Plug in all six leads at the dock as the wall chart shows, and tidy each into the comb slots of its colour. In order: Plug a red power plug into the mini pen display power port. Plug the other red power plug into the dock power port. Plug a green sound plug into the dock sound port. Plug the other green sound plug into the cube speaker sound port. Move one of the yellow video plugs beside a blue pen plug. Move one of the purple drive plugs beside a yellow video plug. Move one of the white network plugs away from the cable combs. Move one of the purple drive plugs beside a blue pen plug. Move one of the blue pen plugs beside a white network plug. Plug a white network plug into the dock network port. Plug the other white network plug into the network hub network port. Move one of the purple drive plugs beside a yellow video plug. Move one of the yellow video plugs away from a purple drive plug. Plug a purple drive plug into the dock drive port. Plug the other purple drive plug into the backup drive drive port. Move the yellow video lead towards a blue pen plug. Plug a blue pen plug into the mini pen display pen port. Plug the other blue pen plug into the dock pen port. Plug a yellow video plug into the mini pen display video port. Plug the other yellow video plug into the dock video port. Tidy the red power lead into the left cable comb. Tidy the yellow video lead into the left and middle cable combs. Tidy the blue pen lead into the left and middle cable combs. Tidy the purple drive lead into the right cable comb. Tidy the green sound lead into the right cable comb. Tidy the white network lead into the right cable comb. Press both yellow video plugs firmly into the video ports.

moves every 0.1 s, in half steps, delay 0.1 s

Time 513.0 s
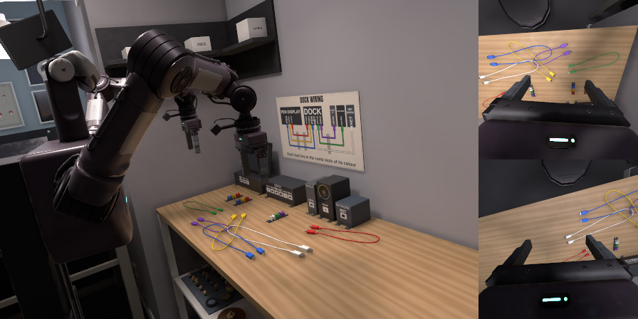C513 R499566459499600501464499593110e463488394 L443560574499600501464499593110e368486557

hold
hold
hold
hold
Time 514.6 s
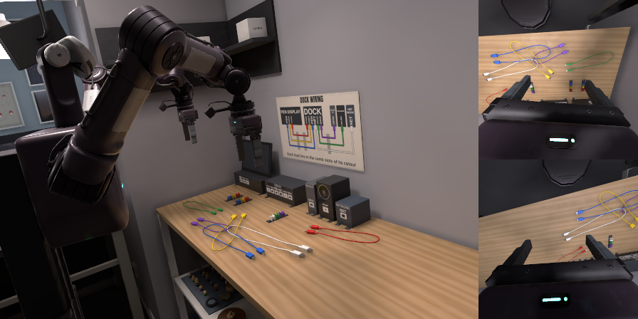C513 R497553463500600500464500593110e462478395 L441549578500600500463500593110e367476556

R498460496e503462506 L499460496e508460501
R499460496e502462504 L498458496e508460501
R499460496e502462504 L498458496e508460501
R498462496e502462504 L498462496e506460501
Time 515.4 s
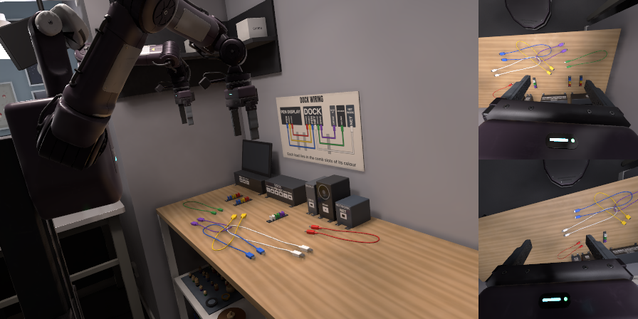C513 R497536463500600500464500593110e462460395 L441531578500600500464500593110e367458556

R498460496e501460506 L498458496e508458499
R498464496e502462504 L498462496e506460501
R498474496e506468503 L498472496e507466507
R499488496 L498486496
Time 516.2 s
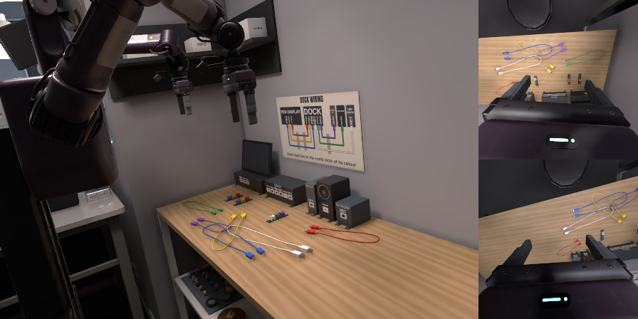C513 R497527463500600500463500593110e463449395 L441522578500600500464500593110e367447557

hold
hold
L496500501
L497506504500500498500
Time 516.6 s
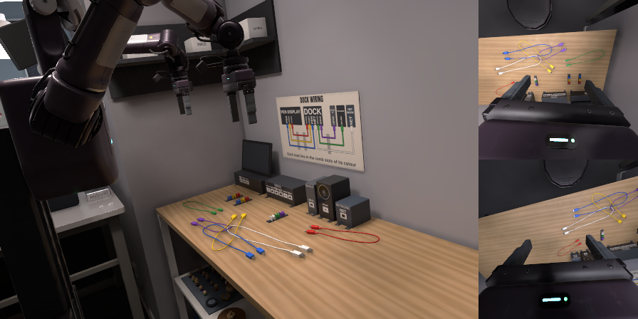C513 R497527463500600500464500593110e463449395 L441522578500600500464500593110e367447557

L497510508499500496500
L496514513499500494500
L492520517497502494500e491524525
L492526519497502494500e490532532
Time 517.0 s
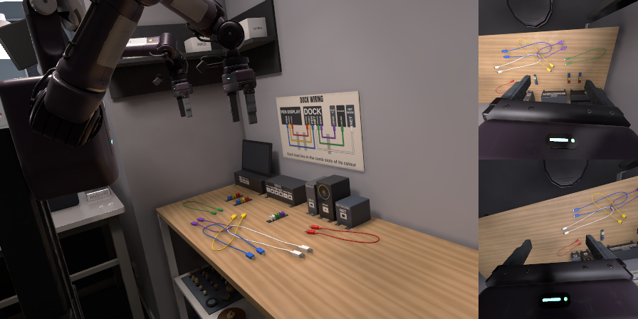C513 R497527463500600500464500593110e463449395 L440525581503600499464502593110e365449559

L493530521499500492500e486536532
L493536523499500490500e482540531
L491542523497500490500e482546533
L491550521497500490500e480554535
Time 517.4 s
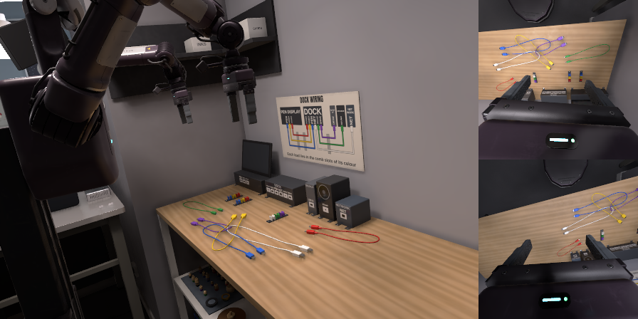C513 R497527463500600500463500593110e463449395 L439533587509600497465506593110e361458566

L493556521496500488500e480560533
L494562519496502488500e480566531
L496566513498502488500e480572529
L499572506498500488500e479580527
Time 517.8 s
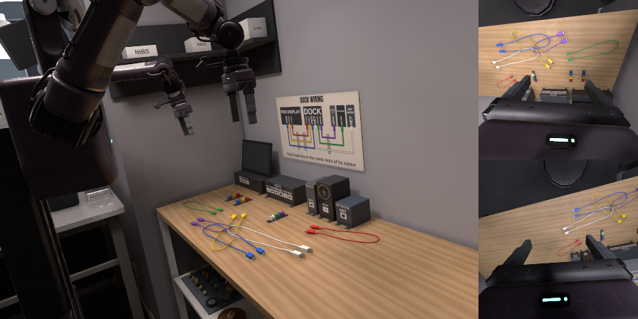C513 R497527463500600500464500593110e463449395 L438547592517598493466512593110e355472574

L500578502496500488500e481586523
L504584498496500488500e484592518
L511588493500500486500
L519596490504498485500
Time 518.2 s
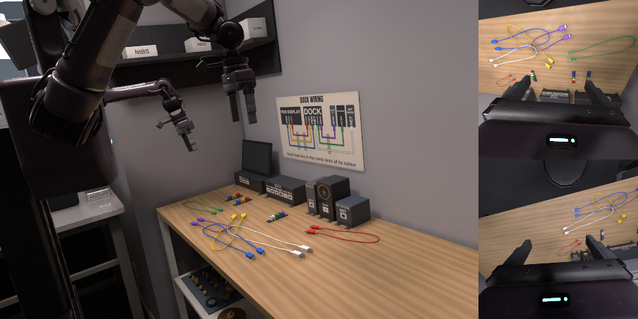C513 R497527463500600500464500593110e463449395 L439565593526596491468518593110e350492579

L528600486508498485500e491594495
Re503500506 L536600479512496484500e497602490
L541594471514494484500e502604484
L548582466514490484500e509602477
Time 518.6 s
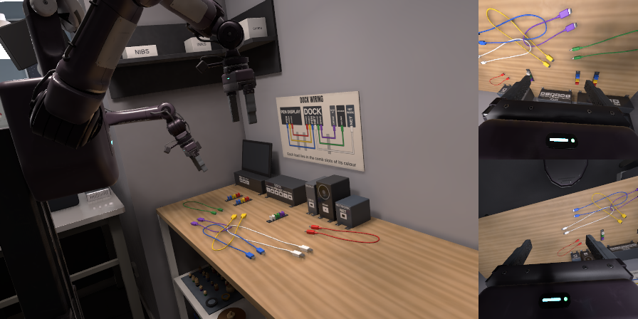C513 R497526463500600500464500593110e463449395 L447588590538593498468516593110e348514578

L546572468512482486500e514606470
L544552480513470488500e519598463
L535538489509460493500e523592459
L526528497507456495500e526586454
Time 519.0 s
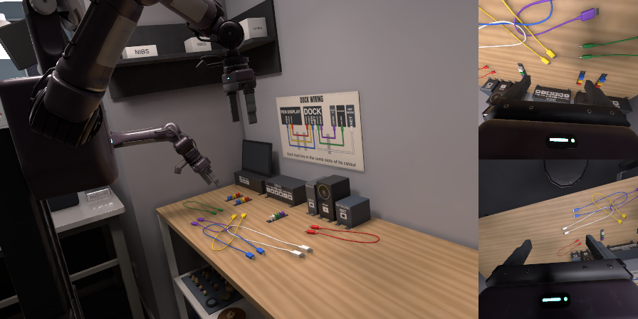C513 R497527463500600500464500593110e463449395 L457603584545589513453511588110e350536572

L518524498507454495500e526580450
L509520495506452497500e528572450
L503518490502454500500e530564448
L498516486502458502500e532556448
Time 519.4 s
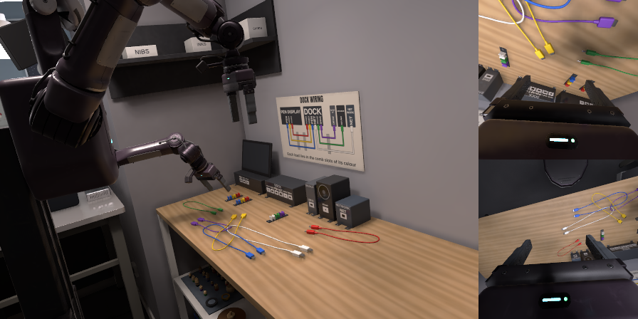C513 R497527463500600500464500593110e463449395 L461609584539587531425509566110e355554561

L491514481501462504500e532550448
L489512477501464506500e530544450
L489510475501466506500
L488508471499470506500
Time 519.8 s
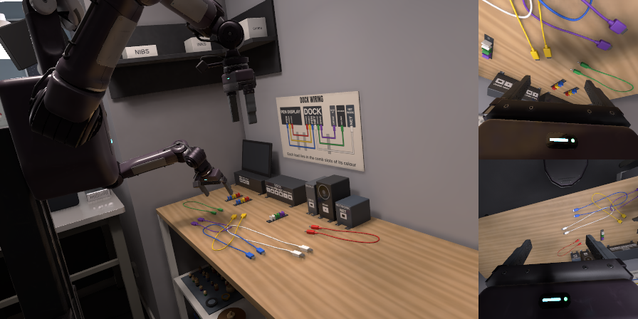C513 R497527463500600500464500593110e463449395 L460612580525588541409506542110e361565549

L487506474499476506500
L487504475499480506500
L489502479499482506500
L491502481499486504500
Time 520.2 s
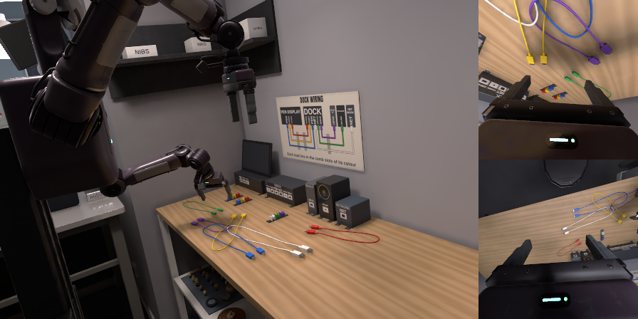C513 R497527463500600500464500593110e463449395 L457614574513589543403502524110e366571540

L492500485501490504500
L493500491500494502500
L495498495500496500500
hold
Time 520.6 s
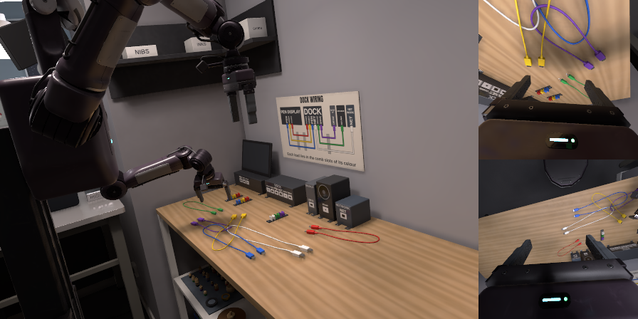C513 R497527463500600500464500593110e463449395 L456614572508590543402500517110e368573537

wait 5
L498496496
hold
hold
L500498498
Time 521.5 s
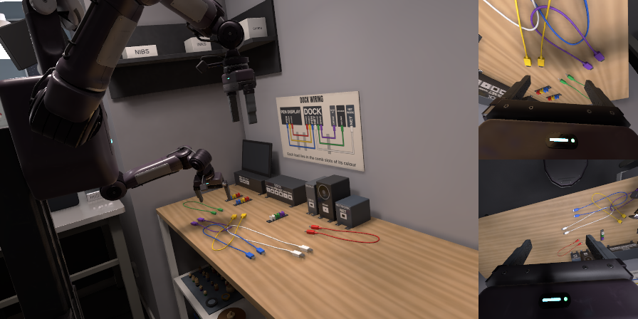C513 R497527463500600500464500593110e463449395 L456614572508590543401500517110e368573536

hold
R498500500
R499504504502496500500
R497508510504492499500
R498512518504488499500e517516510
R499514526506484499500e524522513
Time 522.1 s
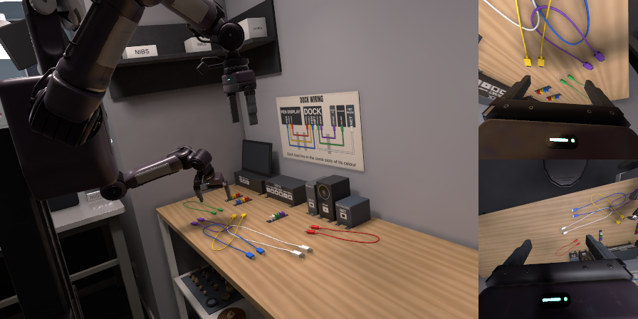C513 R497528464500600501461499592110e464449395 L456614572508590543401500517110e368573536

R500518534508480499500e526526513
R499522542512476498500e530532512
R498526549514474498500e534538512
R499526555516472498500e534544514
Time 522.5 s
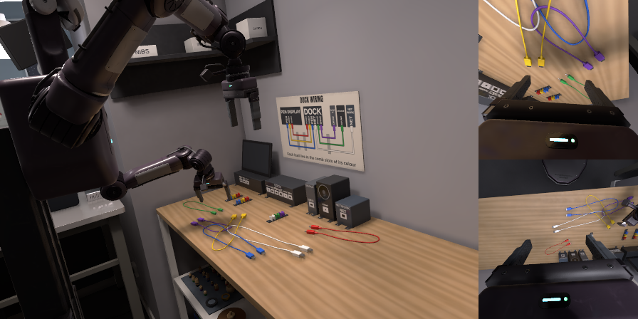C513 R498532472500600507447494585110e469455397 L456614572508590543401500517110e368573536

R497528559518472496500e536550514
R498528563522472495500e538556511
R499526567524472495500e538564511
R501524568526472495500e534566512
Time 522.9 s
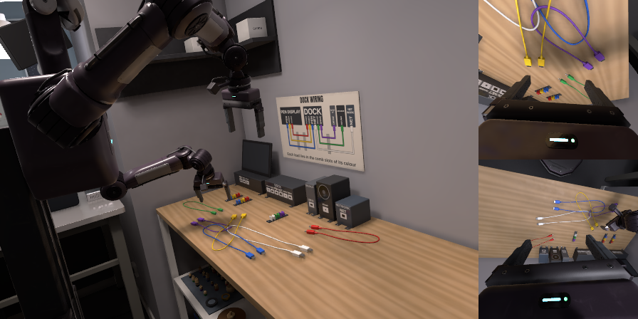C513 R498538486499598520430485570110e477465400 L456614572508590543401500517110e368573536

R503524568528474494500e531574508
R508522563529478492500e529580506
R514520559529484490500e527588503
R521518554529488490500e521586503
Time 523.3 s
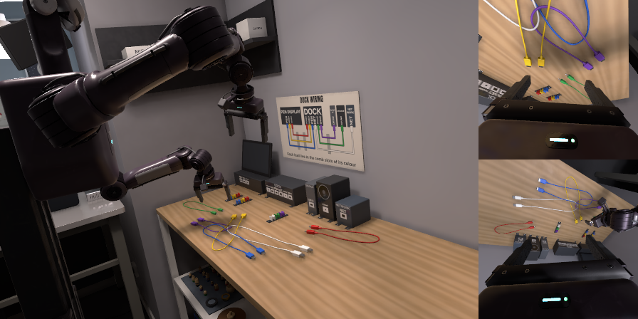C513 R499544502498592539417477551110e484481401 L456614572508590543401500517110e368574536

R528522547529492490500e514590500
R539526535527496488500e508594499
R547530522523502489500e501594494
R556534509521508489500e494594489
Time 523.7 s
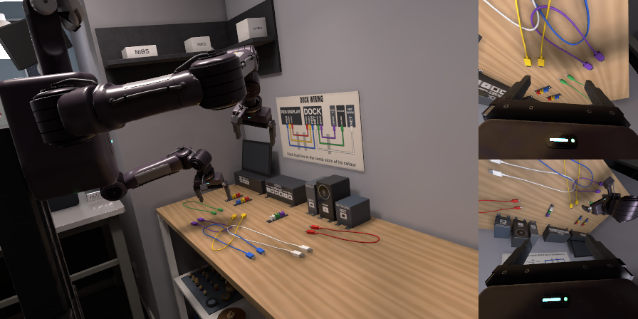C513 R506549513501582557412474539110e487501401 L456614572508590543401500517110e368573536

R560542496517512488500e491588491
R564554482511514489500e484586488
R566562467507516491500e478586487
R566572451501520492500e472584483
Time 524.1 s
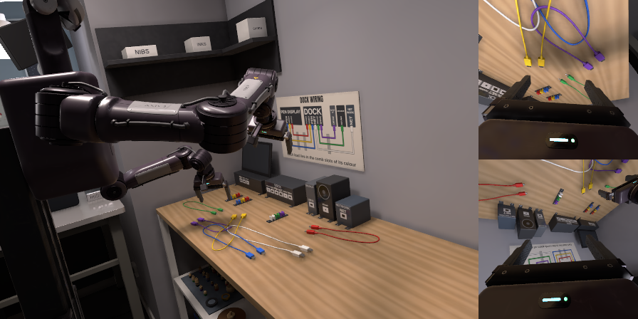C513 R520559513513574566413476543110e485521398 L456614572508590543401500517110e368573536

R563580437497522492500e469574482
R557586428493520495500e467568482
R548590419489520495500e465562482
R539594412486520498500e463556483
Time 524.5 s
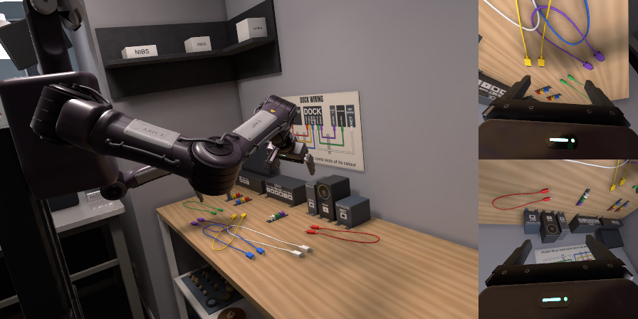C513 R534577500526574561420482557110e478538393 L456614572508590543401500517110e368573536

R530592407484520500500e463550483
R520588407482518502500e466544484
R512584408482514502500e466538486
R505576413482512502500e468532486
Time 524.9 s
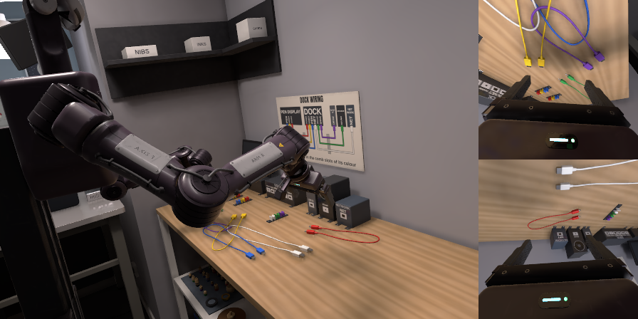C513 R542598480534581547429489569110e470550388 L456614571508590543401500517110e368573536

R498568420482512504500e472526487
R495558428484510504500e477522491
R494548440488508504500e481516492
R494538452490506503500e485512496
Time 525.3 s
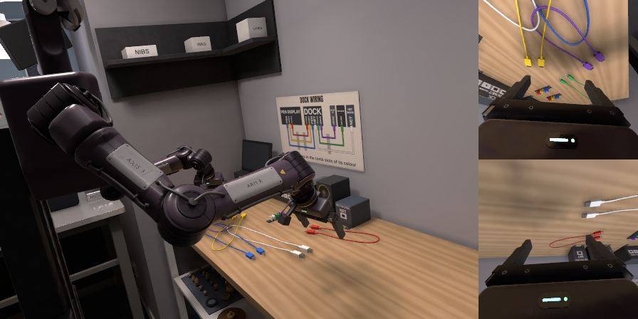C513 R542614462535588534435497576110e463556385 L456614571508590544401500517110e368573536

R493526465492504503500e490508499
R493514479
R495504493498502500500
hold
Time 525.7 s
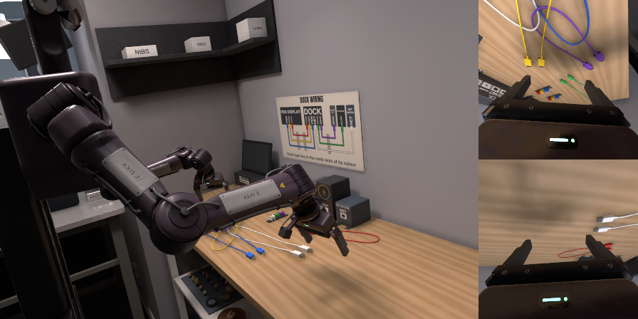C513 R541620454534590528437499578110e460558383 L456614571508590544401500517110e368573536

hold
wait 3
R498498498
R496496497
hold
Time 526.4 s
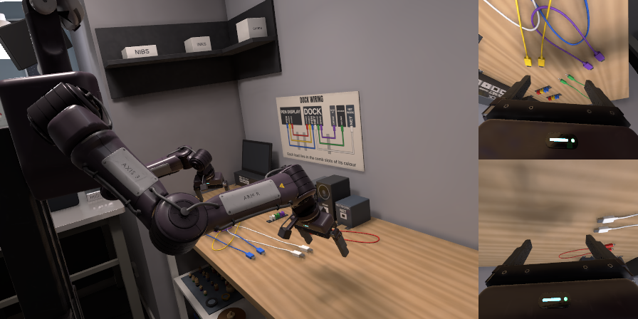C513 R541620454534590527438500578110e460558383 L456614571508590544401500517110e368573536

hold
hold
L496500502500496500460
R500498500 L497502504500490500460
